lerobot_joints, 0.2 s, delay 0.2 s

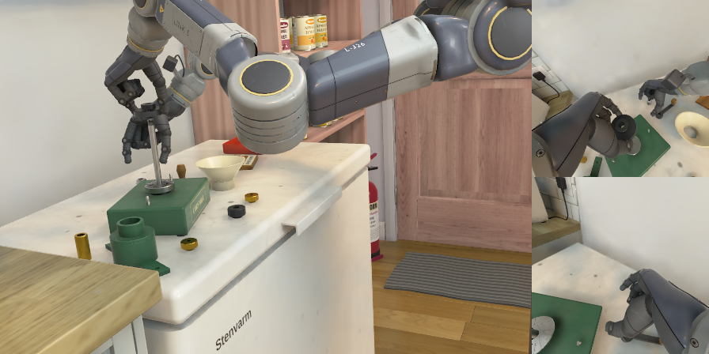R joints 27 72 -69 65 55 -57 51, 695 -97 943, 7 42 -91, 99 -14 1, 44, tips 15 6 124, 15 87 126, 6 43 74, -10 41 65, -21 39 59. L joints 21 81 -56 71 66 -76 36, 626 26 1065, -8 -37 -93, -98 22 0, 30, tips 15 -16 125, 15 -77 126, 6 -45 63, -10 -43 56, -22 -41 51. Torso joints 542. Base. Camera 240 1001 1208, 18 -95 -27, -98 -16 -8
{"right_j1.pos": 26.6, "right_j2.pos": 72.1, "right_j3.pos": -68.9, "right_j4.pos": 64.9, "right_j5.pos": 54.7, "right_j6.pos": -57.1, "right_j7.pos": 51.2, "right_grip.pos": 46, "right_thumb_x.pos": 15.2, "right_thumb_y.pos": 6.1, "right_thumb_z.pos": 124.4, "right_index_x.pos": 15.3, "right_index_y.pos": 87.3, "right_index_z.pos": 125.5, "right_middle_x.pos": 6.1, "right_middle_y.pos": 43.2, "right_middle_z.pos": 74.3, "right_ring_x.pos": -9.7, "right_ring_y.pos": 40.5, "right_ring_z.pos": 65.4, "right_little_x.pos": -21.5, "right_little_y.pos": 39.4, "right_little_z.pos": 59.3, "left_j1.pos": 20.7, "left_j2.pos": 81.1, "left_j3.pos": -56.1, "left_j4.pos": 71.0, "left_j5.pos": 66.3, "left_j6.pos": -75.7, "left_j7.pos": 36.5, "left_grip.pos": 32, "left_thumb_x.pos": 15.0, "left_thumb_y.pos": -15.6, "left_thumb_z.pos": 124.5, "left_index_x.pos": 15.3, "left_index_y.pos": -77.2, "left_index_z.pos": 125.5, "left_middle_x.pos": 6.3, "left_middle_y.pos": -44.8, "left_middle_z.pos": 63.2, "left_ring_x.pos": -9.8, "left_ring_y.pos": -43.3, "left_ring_z.pos": 55.7, "left_little_x.pos": -22.2, "left_little_y.pos": -41.5, "left_little_z.pos": 50.6, "t1.pos": 542.5, "forward.pos": 0.0, "left.pos": 0.0, "turn_left.pos": 0.0}

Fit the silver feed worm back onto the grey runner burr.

{"right_j1.pos": 26.0, "right_j2.pos": 71.2, "right_j3.pos": -68.4, "right_j4.pos": 60.9, "right_j5.pos": 44.3, "right_j6.pos": -57.2, "right_j7.pos": 66.2, "right_grip.pos": 46, "right_thumb_x.pos": 15.0, "right_thumb_y.pos": 5.5, "right_thumb_z.pos": 124.3, "right_index_x.pos": 15.3, "right_index_y.pos": 86.8, "right_index_z.pos": 125.4, "right_middle_x.pos": 6.1, "right_middle_y.pos": 43.2, "right_middle_z.pos": 74.4, "right_ring_x.pos": -9.8, "right_ring_y.pos": 40.6, "right_ring_z.pos": 65.2, "right_little_x.pos": -21.3, "right_little_y.pos": 39.5, "right_little_z.pos": 59.5, "left_j1.pos": 20.7, "left_j2.pos": 81.1, "left_j3.pos": -56.1, "left_j4.pos": 71.0, "left_j5.pos": 66.3, "left_j6.pos": -75.8, "left_j7.pos": 36.5, "left_grip.pos": 16, "left_thumb_x.pos": 16.5, "left_thumb_y.pos": -37.8, "left_thumb_z.pos": 120.3, "left_index_x.pos": 17.5, "left_index_y.pos": -54.7, "left_index_z.pos": 120.5, "left_middle_x.pos": 6.3, "left_middle_y.pos": -44.4, "left_middle_z.pos": 63.5, "left_ring_x.pos": -9.9, "left_ring_y.pos": -43.5, "left_ring_z.pos": 55.5, "left_little_x.pos": -21.9, "left_little_y.pos": -41.5, "left_little_z.pos": 50.6, "t1.pos": 542.6, "forward.pos": -0.1, "left.pos": 0.0, "turn_left.pos": 0.0}
